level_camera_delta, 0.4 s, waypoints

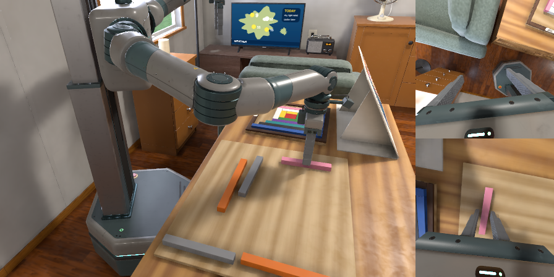R 300 555 797, -1 100 -1, -31 -1 -95, 33. L 45 302 1570, 0 100 0, 7 0 -100, 128. Base. Camera 595, -2 51 86, 100 3 0

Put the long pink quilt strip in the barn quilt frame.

R500511500500500500500 L499500500500500500500 B500500500
